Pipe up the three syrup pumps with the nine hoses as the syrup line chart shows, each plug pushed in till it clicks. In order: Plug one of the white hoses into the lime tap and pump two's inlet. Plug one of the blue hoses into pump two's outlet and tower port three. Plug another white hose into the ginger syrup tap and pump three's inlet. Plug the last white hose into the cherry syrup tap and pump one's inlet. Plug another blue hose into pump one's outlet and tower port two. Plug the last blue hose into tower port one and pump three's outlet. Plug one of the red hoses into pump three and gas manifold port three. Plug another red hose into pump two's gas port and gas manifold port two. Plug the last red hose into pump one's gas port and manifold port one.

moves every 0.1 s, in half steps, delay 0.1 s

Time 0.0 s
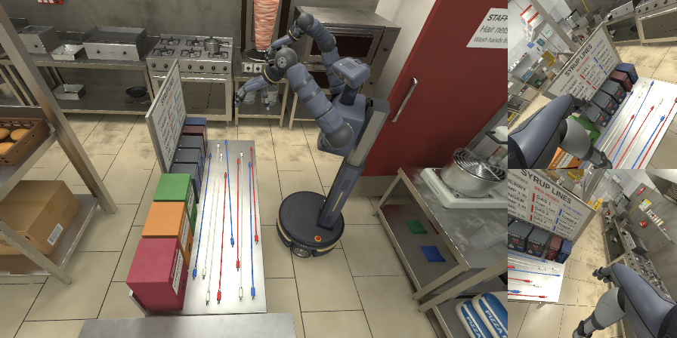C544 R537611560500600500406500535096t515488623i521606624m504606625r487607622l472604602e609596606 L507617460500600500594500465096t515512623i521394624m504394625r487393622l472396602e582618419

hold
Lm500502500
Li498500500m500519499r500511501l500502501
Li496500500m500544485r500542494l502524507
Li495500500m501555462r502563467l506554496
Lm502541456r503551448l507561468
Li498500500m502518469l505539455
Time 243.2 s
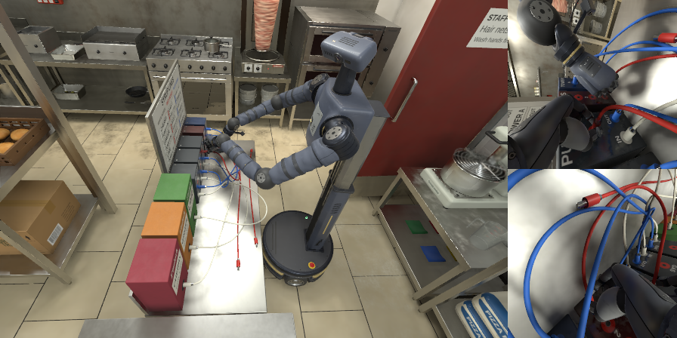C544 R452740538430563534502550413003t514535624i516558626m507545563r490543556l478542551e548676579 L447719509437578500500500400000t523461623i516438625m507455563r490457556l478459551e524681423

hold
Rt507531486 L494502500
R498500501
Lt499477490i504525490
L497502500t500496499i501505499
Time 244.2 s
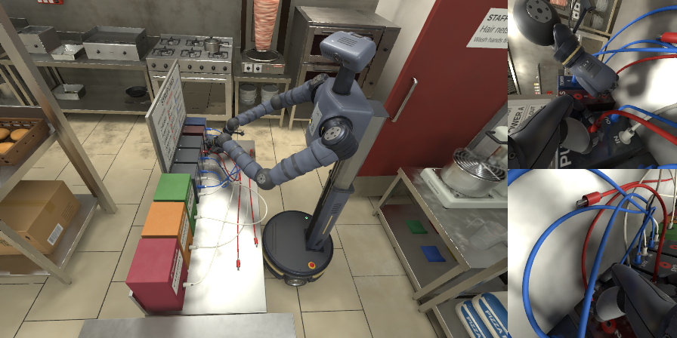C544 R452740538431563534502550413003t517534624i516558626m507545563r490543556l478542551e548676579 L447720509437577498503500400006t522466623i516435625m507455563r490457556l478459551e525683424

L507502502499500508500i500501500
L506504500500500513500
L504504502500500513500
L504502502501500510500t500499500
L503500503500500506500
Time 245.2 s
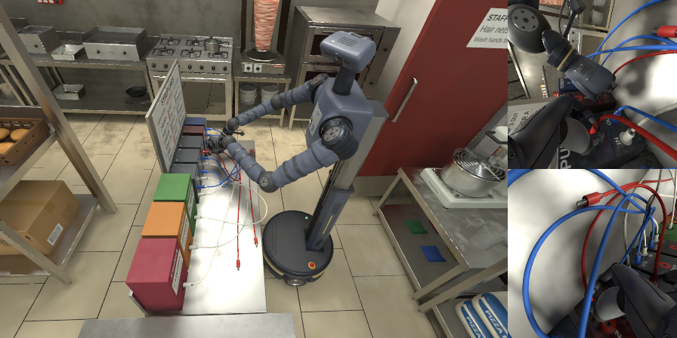C544 R452740538431563534502550413003t516534625i516558626m507545563r490543556l478542551e548676579 L448720509429571498503500400008t522468623i516435625m507455563r490457556l478459551e528686423

Li500505500
Li500506500
Li500505500
hold
Lt500492498i501507497m500500499r500500499l500500499
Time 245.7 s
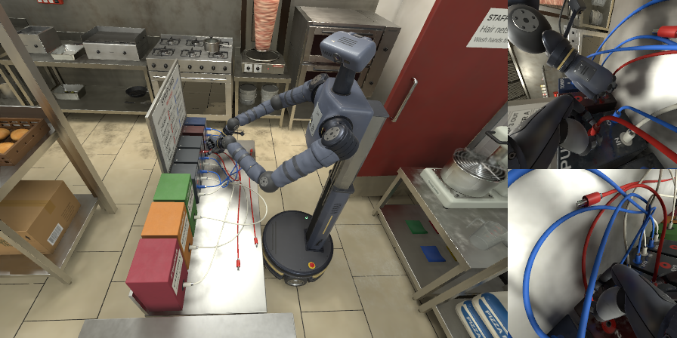C544 R452740538431563534502550413003t515534624i516558626m507545563r490543556l478542551e548676579 L448720510429571498503500400007t515471625i516441626m506457575r490460566l478461560e528686423

Lt501481495i503517493m500500497r500500497l500500498
Lt503472489i505526487l501500497
Lt504470487i506528485m500500497r500500497
Li506529485m500500497r500500497l501499497
Lt503471488m500500497r500500497
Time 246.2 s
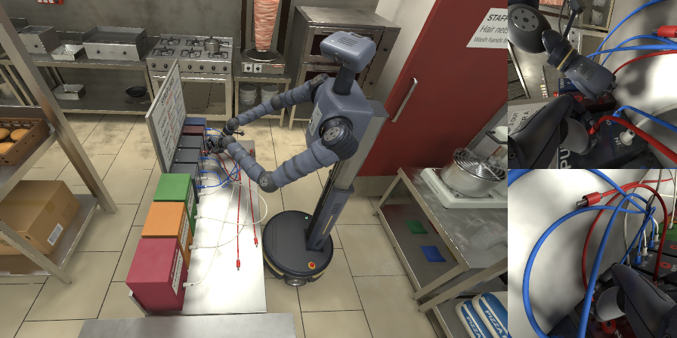C544 R452740538431563534502550413003t515534624i516558626m507545563r490543556l478542551e548676579 L448720509429571498503500400003t515467624i516443625m506456571r490460563l479460557e528686423

Lm500500497r500500497l500500498
Lm500500497r500500497l500500498
hold
Lm500500497r500499498l500499498
hold
Lm500500497r500499498l500499498
hold
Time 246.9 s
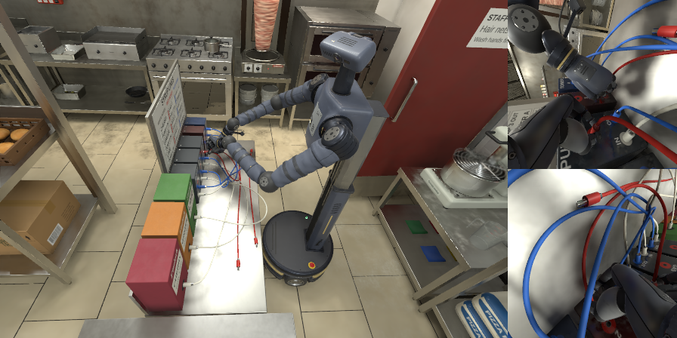C544 R452740538431563534502550413003t515534624i516558626m507545563r490543556l478542551e548676579 L448720509429571498503500400003t515467624i516443625m506456565r490459557l478459552e528686423

Lm500499498r499499499
hold
hold
Lt504471488m500500499r500498499
hold
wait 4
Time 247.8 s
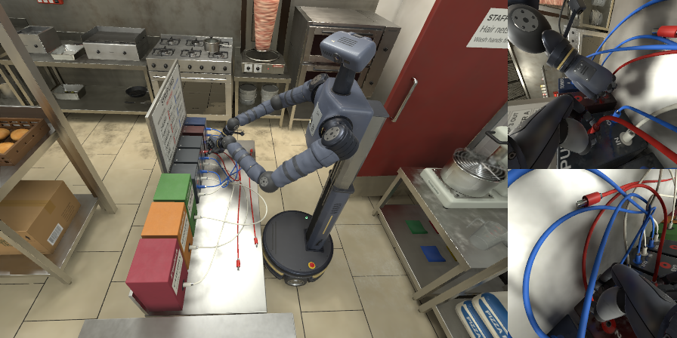C544 R452740538431563534502550413003t514534624i516558626m507545563r490543556l478542551e548676579 L448720509429571498503500400003t515467624i516443625m506455563r490457556l478458551e528686423

hold
hold
hold
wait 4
L497498500500498497500t505466484i507533481
L496498501499498493500t506463481i508536478
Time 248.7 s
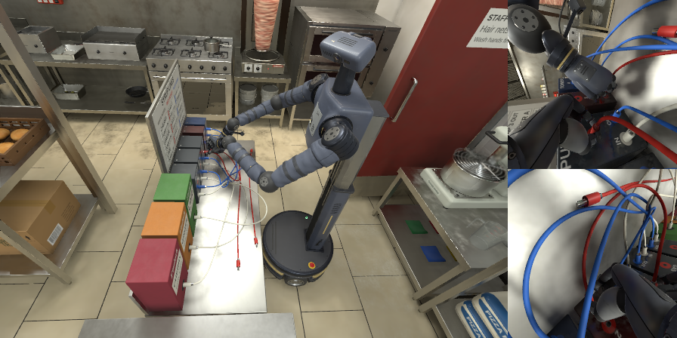C544 R452740538431563534502550413003t514534624i516558626m507545563r490543556l478542551e548676579 L448720509429571498503500400003t515467624i516443625m506455563r490457556l478458551e528686423

L492496499500502494500t506462480i508537477
L486496496502504499500
L483498493500506500500
L479498491500506500500
L475498490501506502500
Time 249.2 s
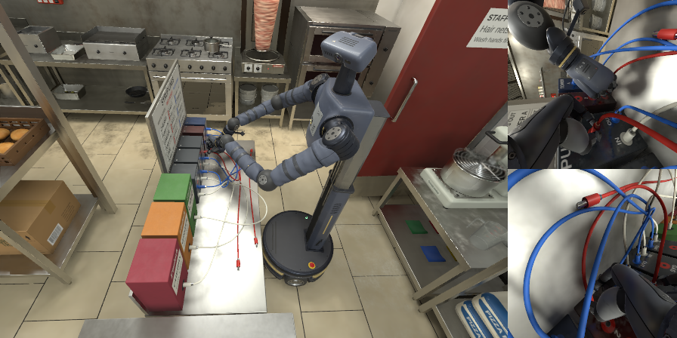C544 R452740538430563534502550413003t514535624i516558626m507545563r490543556l478542551e548676579 L448720509432574500500500400002t517466624i516443625m506455563r490457556l478458551e526684423

L472498489500506503500
L471498488500504503500
L470500486500504503500
L470500486
L470500486498500501500
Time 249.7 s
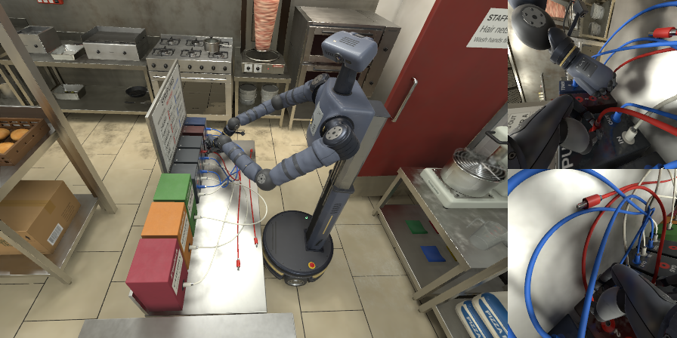C544 R453740538430563534502549413003t514535624i516558626m507545563r490543556l478542551e548676579 L446719509432573504494500400002t521465623i516441625m506455563r490457556l478458551e524682421

hold
L481500490
L492502497500488503500
L501504504501480502500
L501504504501486502500
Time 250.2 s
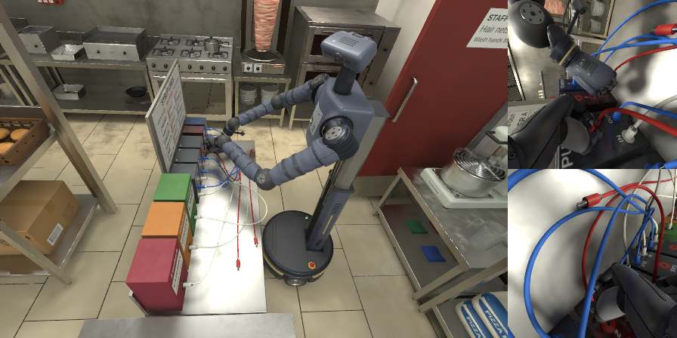C544 R452740538430563534502550413003t514535624i516558626m507545563r490543556l478542551e548676579 L446719509432573501499500400001t520464623i516441626m506455563r490457556l478458551e524682422

L500502500500494500500
hold
R501500502 L498502501
hold
hold
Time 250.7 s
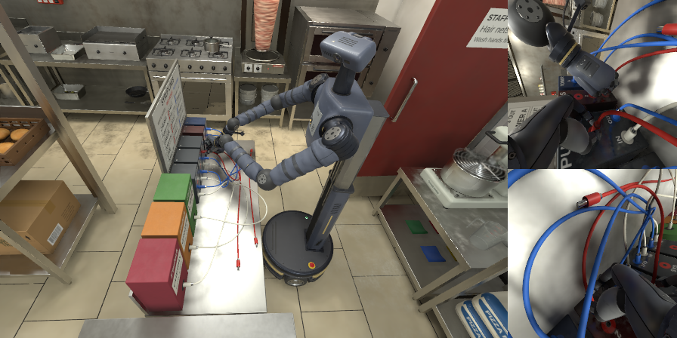C544 R452740538430563534502550413003t513535624i516558626m507545563r490543556l478542551e548676579 L446720509432573498503500400002t518465623i516441625m506455563r490457556l478458551e526684424

hold
R498500501
R499500498t506531486 L499500498t504464481
R499500498
hold
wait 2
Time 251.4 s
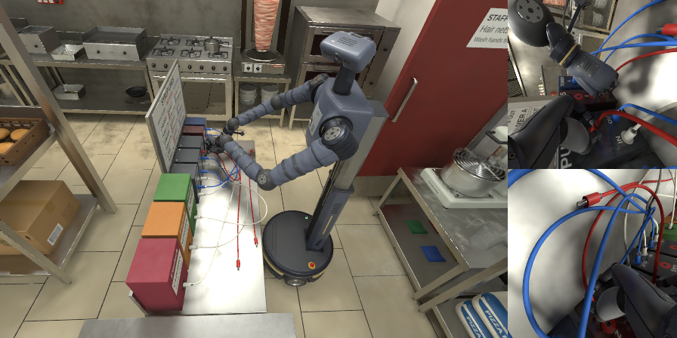C544 R452740538431563534502550413003t514535624i516558626m507545563r490543556l478542551e548676579 L446720509432573498503500400002t519465623i516441625m506455563r490457556l478458551e526684424

hold
hold
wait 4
Lt505463480i509539477
hold
hold
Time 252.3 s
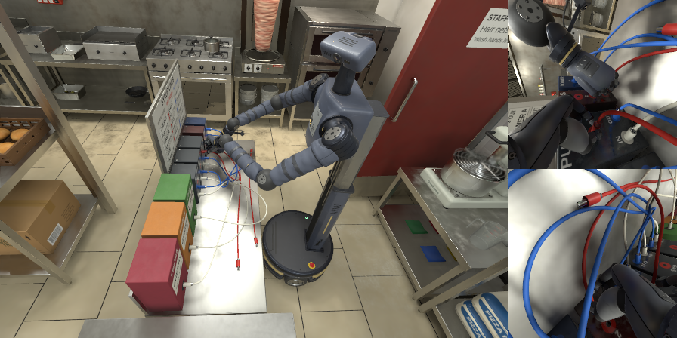C544 R452740538431563534502550413003t514535624i516558626m507545563r490543556l478542551e548676579 L446720509432573498503500400002t519465623i516441625m506455563r490457556l478458551e526684424

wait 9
Lt505463480i508538478
hold
R500500500501500502500
R498500501500496513500
R500502503500492524500
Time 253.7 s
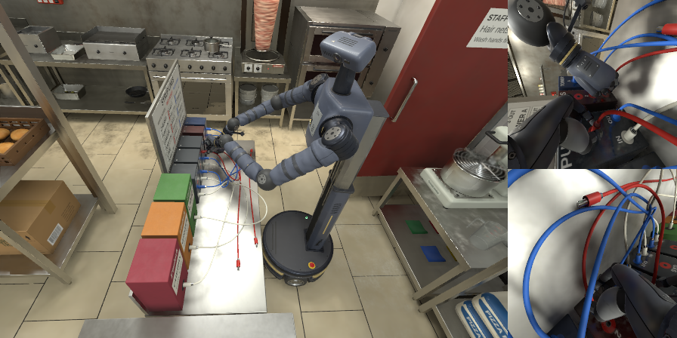C544 R452740538429562534501550413003t514534624i516558626m507545563r490543556l478542551e548676579 L446720509432573498503500400002t519465623i516441626m506455563r490457556l478458551e526684424

R500504506501490528500
R498502504501490528500
R494502502501494520500
R493502501
R489500499
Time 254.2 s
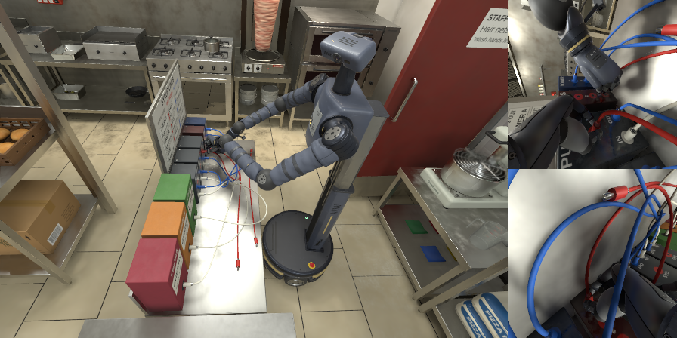C544 R450740539415545529497550414003t515534624i516558626m507545563r490543556l478542551e555680582 L446720509432573498503500400002t519465623i516441626m506455563r490457556l478458551e526684423

R487500498
R487498498
R486498499 Lt506463479i508538478
R485500497
R485500497
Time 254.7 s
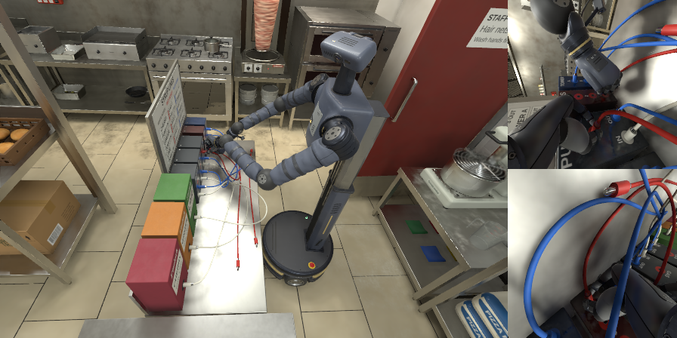C544 R449741538416545529497550414003t518534624i516558626m507545563r490543556l478542551e554680581 L446720509432573498503500400002t519465623i516441626m506455563r490457556l478458551e526684424

hold
R487496500
hold
Rt498531486
R489496502
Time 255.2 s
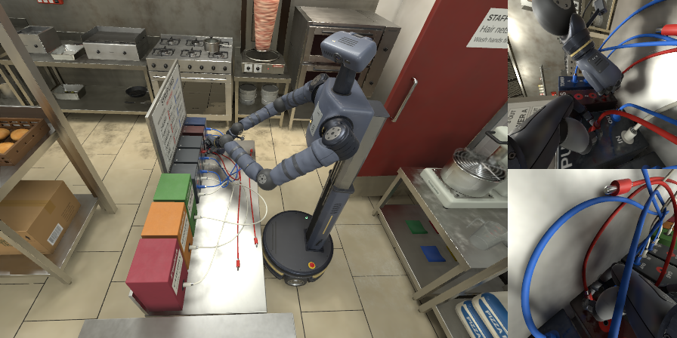C544 R449741538416545529497550414003t520535624i516558626m507545563r490543556l478542551e553680580 L446720509432573498503500400002t519465623i516441625m506455563r490457556l478458551e526684424

R501496502
R514494501499500498500
R514496501499504490500
R509496498501506480500
R502494496500506476500 L499502498
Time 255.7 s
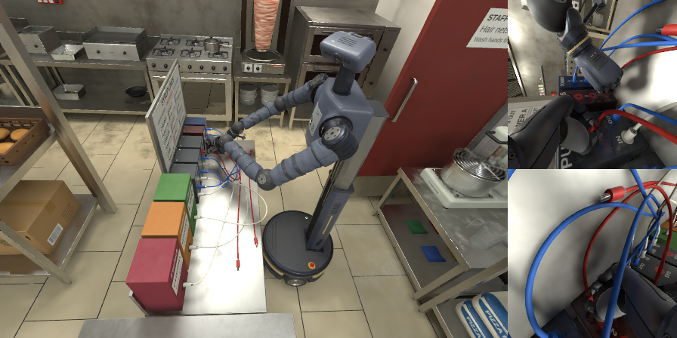C544 R451740538418549531498550414003t515535624i516559626m507545563r490543556l478542551e554679581 L446720509432573498503500400002t520465623i516441625m506455563r490457556l478458551e526684423

R500496497499508477500
R502496499500506482500
R502496499501504486500
R500498500501504492500
hold
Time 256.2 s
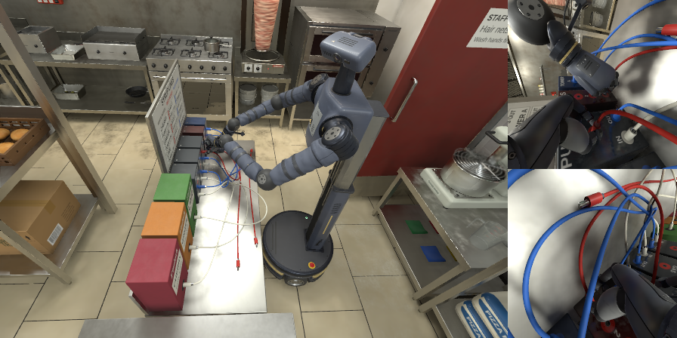C544 R452740538430562535502550414002t513535624i516559626m507545563r490543556l478542551e549676580 L446720509432573498503500400002t520465623i516441625m506455563r490457556l478458551e526684424

hold
hold
Lt507463479i509537479
hold
hold
R498502501499498514500
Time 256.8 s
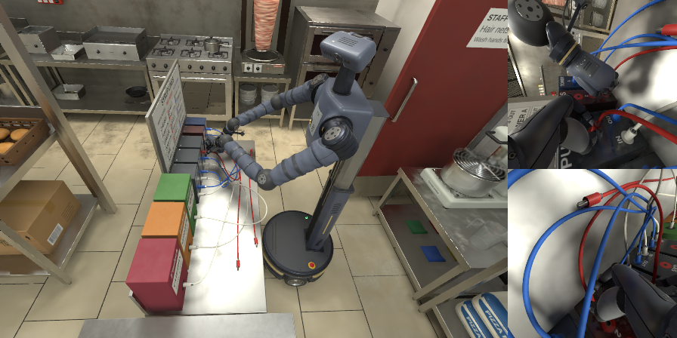C544 R452740538430562535501550414002t512535624i516559626m507545563r490543556l478542551e548676579 L446720509432573498503500400002t520465623i516441625m506455563r490457556l478458551e526684424

R498504501501496528500t507531486
R500504503502496536500
R497502503500496534500
R494502500500498521500
R490500498
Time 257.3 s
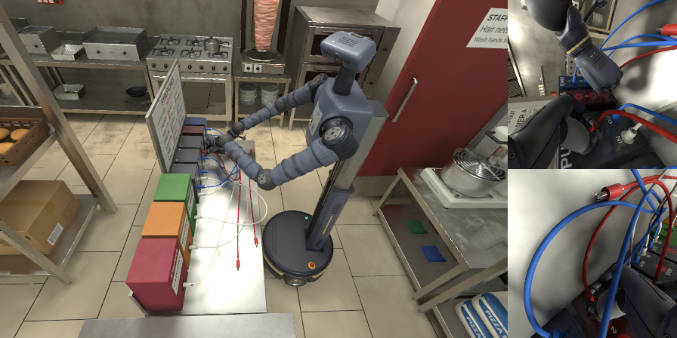C544 R451740538417544533492550414002t513535624i516559626m507545563r490543556l478542551e556681581 L446720509432573498503500400002t520465623i516441625m506455563r490457556l478458551e526684424

R489500499
R489502499
R490502498
R490502498
hold
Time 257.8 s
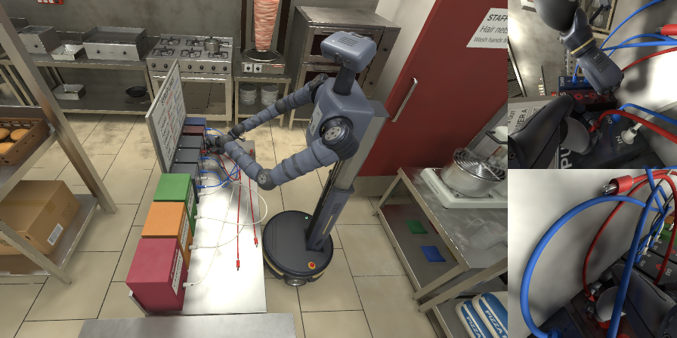C544 R449740538415542533490550414003t515535624i516558626m507545563r490543556l478542551e556682579 L446720509432573498503500400002t520465623i516441625m506455563r490457556l478458551e526684424

hold
R492498499
hold
R494498500
R503498500500500497500
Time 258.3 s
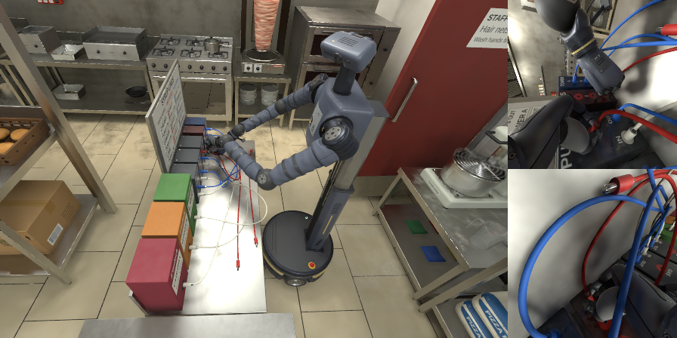C544 R449741538415542533490550414003t517534624i516558626m507545563r490543556l478542551e556682579 L446720509432573498503500400002t520465623i516441625m506455563r490457556l478458551e526684424

R511498501501500492500
R511498501500502484500
R507496499499502477500
R502494499499502474500
R500496500500502476500t502531486
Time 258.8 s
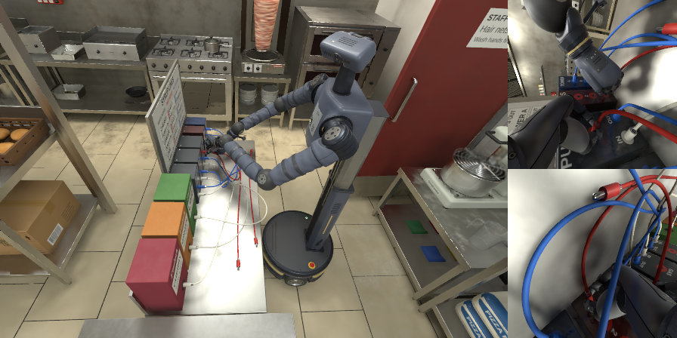C544 R451740538421550534495550414003t516534624i516558626m507545563r490543556l478542551e553679581 L446720509432573498503500400002t520465623i516441625m506455563r490457556l478458551e526684424

R502496499499502480500
R502496499500502484500
hold
hold
hold
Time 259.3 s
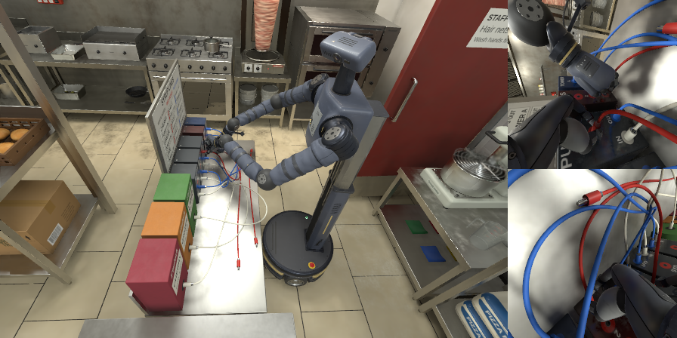C544 R452740538430562535501550414003t514535624i516559626m507545563r490543556l478542551e548675580 L446720509432573498503500400002t520465623i516441625m506455563r490457556l478458551e526684424

hold
hold
R497502500499498514500
R496504501501496528500
R495504504500496534500
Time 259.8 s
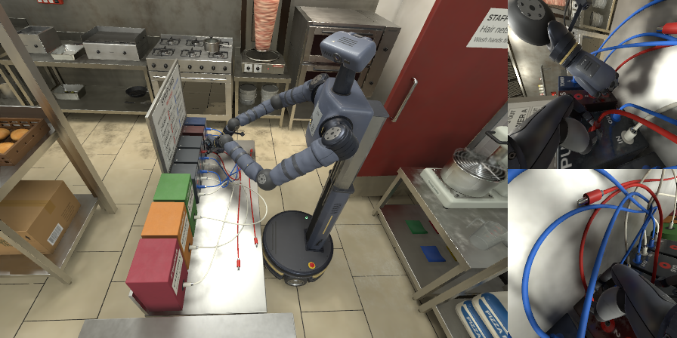C544 R451740538427560535500550413003t514535624i516559626m507545563r490543556l478542551e549676580 L446720509432573498503500400002t520465623i516441625m506455563r490457556l478458551e526684424

R494502502501496531500
R493502501501498520500
R490500498
R489500499
R487500498
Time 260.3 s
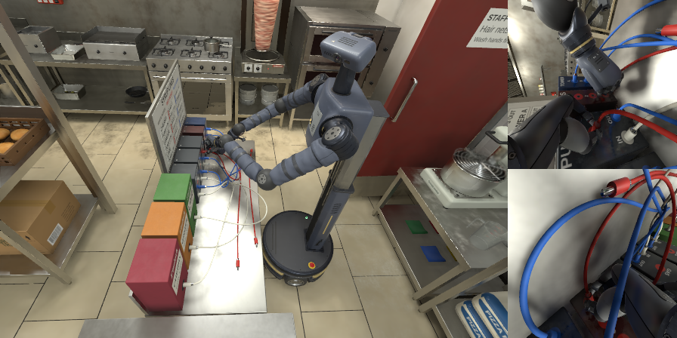C544 R450740538416543533491550414003t514535624i516558626m507545563r490543556l478542551e555681580 L446720509432573498503500400002t520465623i516441625m506455563r490457556l478458551e526684424

R487500498
R486500496
hold
hold
hold
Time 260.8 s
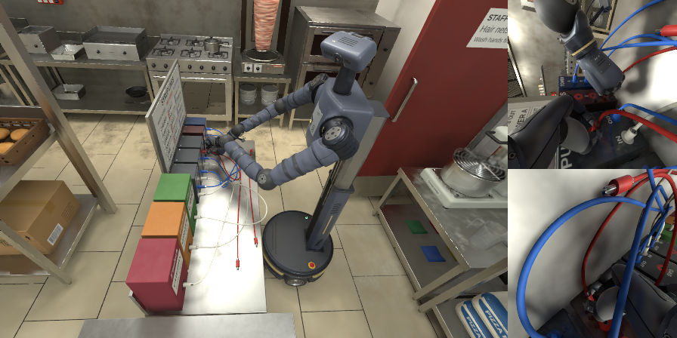C544 R449741538416543533491550414003t517534624i516558626m507545563r490543556l478542551e555682579 L446720509432573498503500400002t520465623i516441625m506455563r490457556l478458551e526683424

R501496502
R514496501499500496500
R513498500500500484500
R506496500500502476500
R500494500499504474500
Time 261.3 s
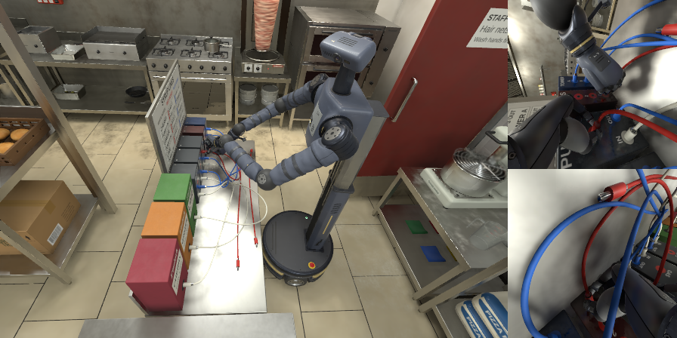C544 R451741538418547533493550414003t515535624i516559626m507545563r490543556l478542551e554680581 L446720509432573498503500400002t520465623i516441625m506455563r490457556l478458551e526684424

R502494499500502476500
R502496499500502479500
R502498499500502484500 Lt507462478i508536480
hold
R500498500
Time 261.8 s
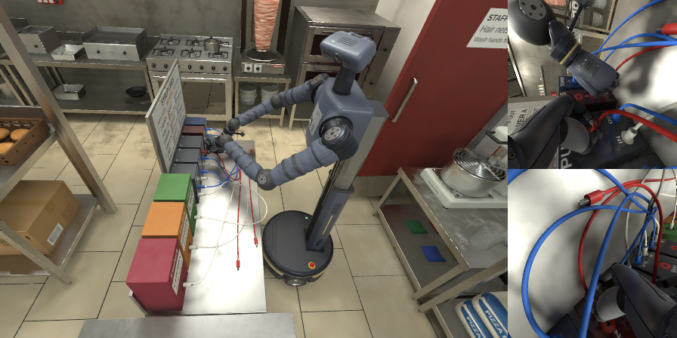C544 R452740538430562535501550414003t514535624i516559626m507545563r490543556l478542551e548675580 L446720509432573498503500400002t520465623i516441625m506455563r490457556l478458551e526684424

R500498500499500498500
hold
hold
hold
R496502501500500516500
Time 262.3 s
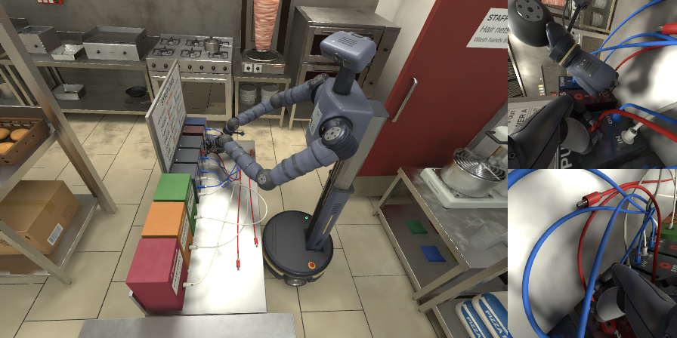C544 R452740538431563535502550413002t514535624i516559626m507545563r490543556l478542551e547674580 L446720509432573498503500400002t520465623i516441625m506455563r490457556l478458551e526684424

R494504502501500531500
R497506503502498536500
R496502501502498533500
R492502499503498521500
R489500499
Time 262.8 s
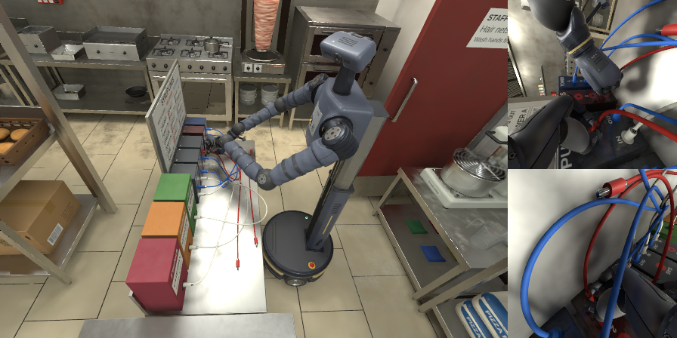C544 R450740538417543534490550414002t514535624i516559626m507545563r490543556l478542551e555680580 L446720509432573498503500400002t521465623i516441625m506455563r490457556l478458551e526684424

R489500499500500503500
R486500499
R485500497
R486500496
hold
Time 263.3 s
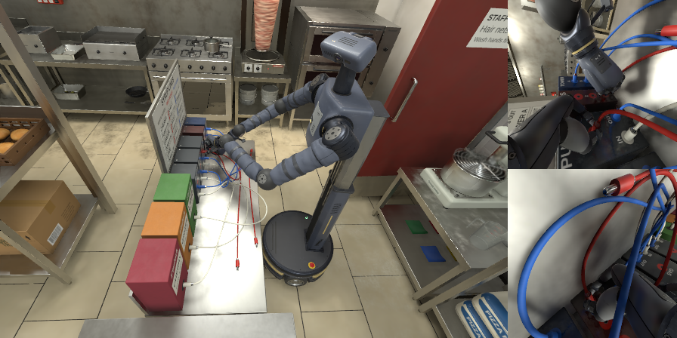C544 R449741538416541535489550414003t516534624i516558626m507545563r490543556l478542551e555682579 L446720509432573498503500400002t520465623i516441625m506455563r490457556l478458551e526683424

hold
R487496500
hold
R489496499
R500496500500500497500
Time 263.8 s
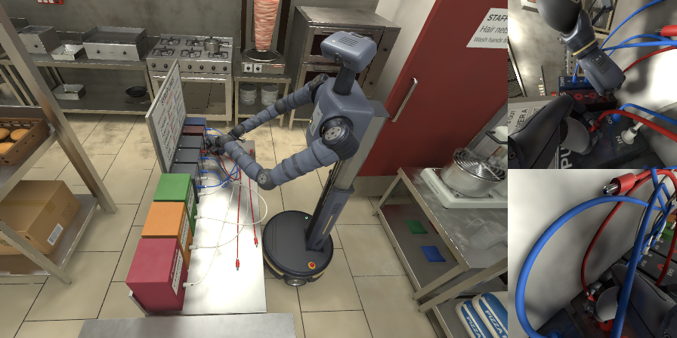C544 R449741538416541534489550414003t517534624i516558626m507545563r490543556l478542551e555682579 L446720509432573498503500400002t520465623i516441625m506455563r490457556l478458551e526683424

R513496502500500494500
R513496500500500484500
R507496499499502477500
R503494500499502474500
R503496500499500472500
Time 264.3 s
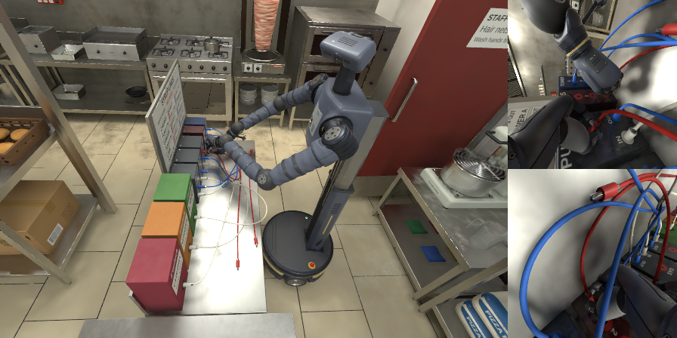C544 R451740538422551535494550414003t514535624i516559626m507545563r490543556l478542551e553679581 L446720509432573498503500400002t521465623i516441625m506455563r490457556l478458551e526684424

R500494500499500477500 L500502500
R499496498500500484500 L499502498
hold
R500500500500502497500
hold
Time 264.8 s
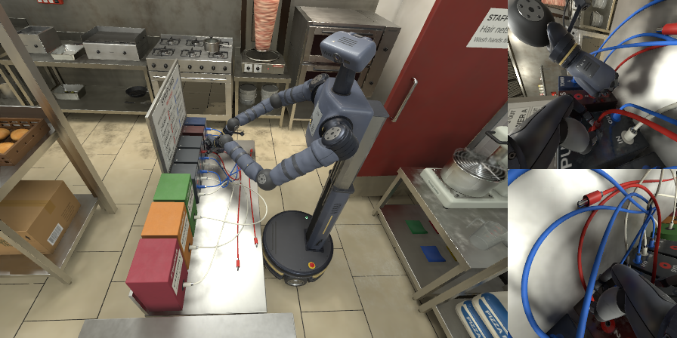C544 R452740538430562535502550414002t514535624i516559626m507545563r490543556l478542551e547674580 L446720509432573498503500400002t521465623i516441625m506455563r490457556l478458551e526684424

hold
hold
L502502499t504479491i504520492
L504502499t500501500i500501500
L507502499t500501500i499499500
L508502501t500502500i498498500
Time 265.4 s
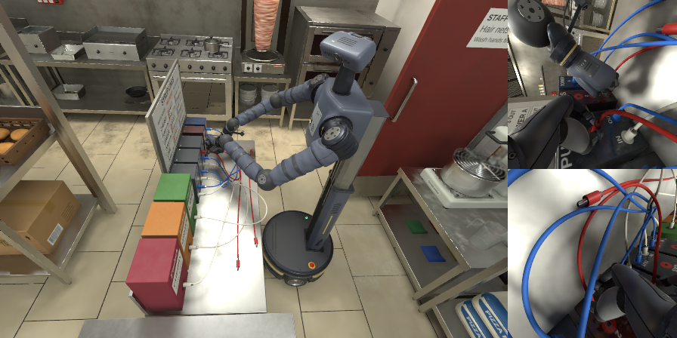C544 R452740538431563535501550414002t513535624i516559626m507545563r490543556l478542551e547674580 L446720509432573498503500400004t520467623i517440626m506455563r490457556l478458551e526684423

R502498499 L508500501t500503499i499497499
L508496501
L521486500
L536474498t498501501m500500502r500501502l500501503
R500500500506500500500 L549464487501494502500t497501501m500501507r500502506
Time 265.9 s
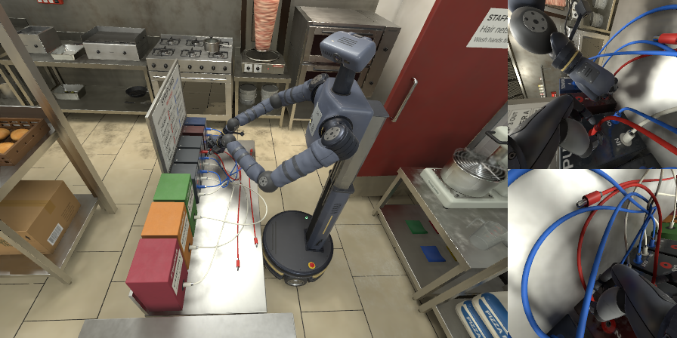C544 R452740538431563535501550414002t513535624i516559626m507545563r490543556l478542551e547674580 L451718509432573498503500400009t520470623i515436625m506455563r490457556l478459551e527685422

R502500499511500501500 L556462470505486503500t496500501m500501505r500502504l501502506
R502500496514498501500t506531486 L545472448511476504500t497500501m500501508r500501506
R502500496514498501500 L528484428512468505500r500501505l500500503
R500500497513500500500 L520490422512466505500m500500505r500501505l500500502
R499500498513500500500 L520492422512466505500r500500502l500500502
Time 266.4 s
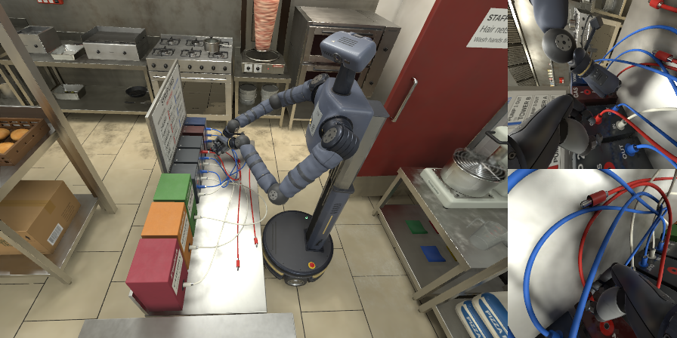C544 R452740538430558541502559419003t514535624i516559626m507545563r490543556l478542551e546674579 L462711496431571490523509403009t516470624i515436625m506457572r490460564l478460558e538694413

R500500500514500501500 L520494416512466505500r500500501
R502500499513500502500 L522498412510466505500
R500500497508500501500 L524500408505468503500
L523502404503468503500
L524506403501470502500
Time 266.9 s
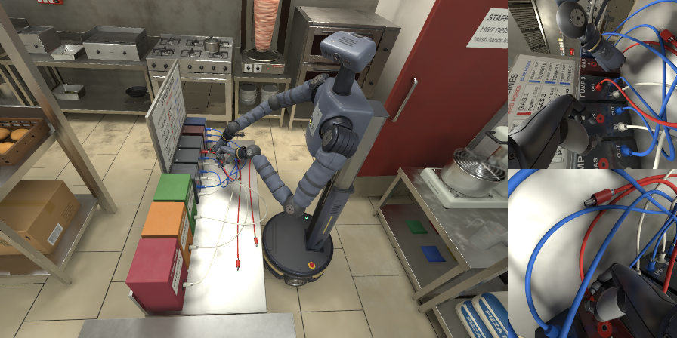C544 R452740537430553547501567426003t514535624i516559626m507545563r490543556l478542551e544675576 L468710472433570476550519416009t516470624i515436625m506457574r490460566l478461559e556702403

L524508403498472501500
L523508404498474501500
L524508405498474501500
L524510405498474501500
L523510404498474501500e547494462
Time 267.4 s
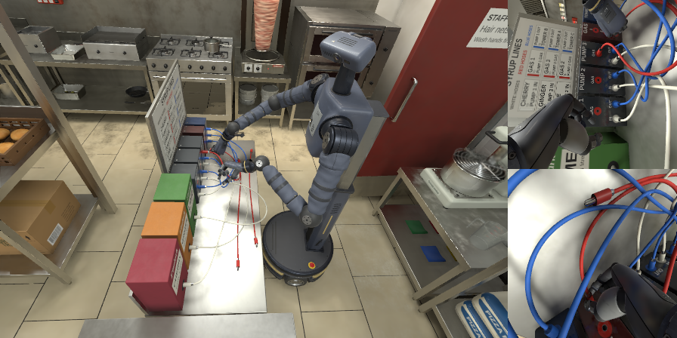C544 R452740537430553547501567426003t514535624i516559626m507545563r490543556l478542551e544675576 L475712444441570460570520431009t516470624i515436625m506457574r490460566l478461559e572704393

L523508404497472500500e544490465
L523508404497472500500e545490469
L524508405498474501500
L524508405498474501500
L523506404498474501500
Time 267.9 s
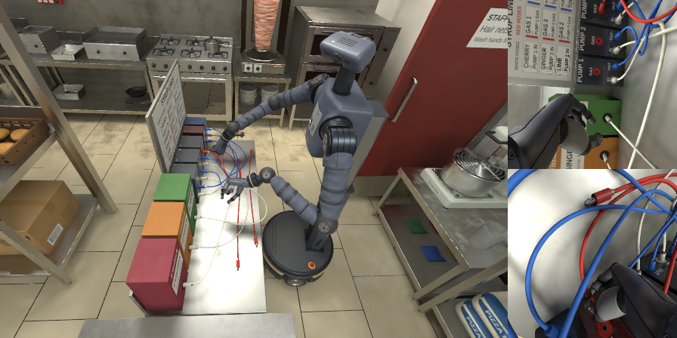C544 R452740537430554547501567426003t514535624i516559626m507545563r490543556l478542551e544675576 L482714417452569446584520450009t516470624i515436625m506457574r490460566l478461559e585701383

L523508404497474500500
L523510404497474500500
L521512405497474500500
L521520405496474495500e524484482
L521526408498474491500e516484481
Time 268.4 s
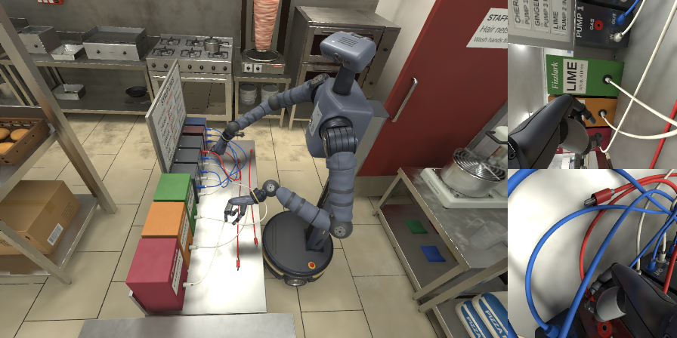C544 R452740537430553547501567426003t514535624i516559626m507545563r490543556l478542551e544675576 L489717390467568435594519472009t516470624i515436625m506457574r490460566l478461559e597697376

L520532409498474489500e511488485
L518538411497476487500e505492488
L518542413497476484500e501494489
L518542416497478484500e495494491
L515536429497482487500e493496492
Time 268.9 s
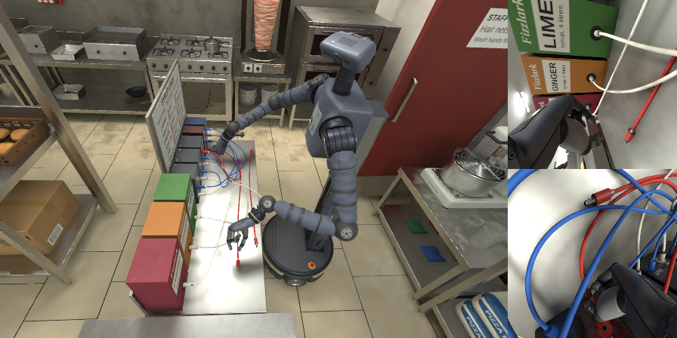C544 R452740537430554547501567426003t514535624i516559626m507545563r490543556l478542551e544675576 L495727365492569428600507495009t516470624i515436625m506457574r490460566l478461559e599693372

L513528444497486490500e493498495
L506514471498492494500e495498497
L503504492500496497500
L501500502
hold
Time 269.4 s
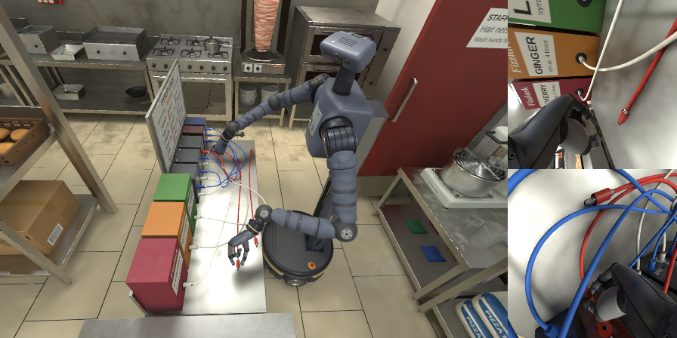C544 R452740537430553547501567426003t514535624i516559626m507545563r490543556l478542551e544675576 L498732355503568427600500504009t516470624i515436625m506457574r490460566l478461559e598692371

hold
L500500500
Rt507531486
hold
hold
R494502500
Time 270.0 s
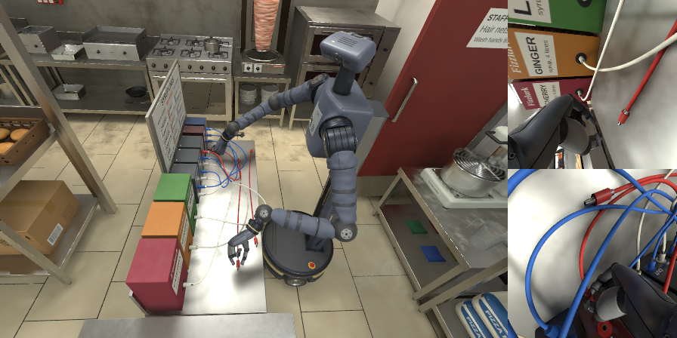C544 R452740537430553547501567426003t515534624i516558626m507545563r490543556l478542551e544675576 L497732355503568427600500504009t516470624i515436625m506457574r490460566l478461559e598692371

R490502498
R487502498
R487500498
R487500500
R489498502t503531486
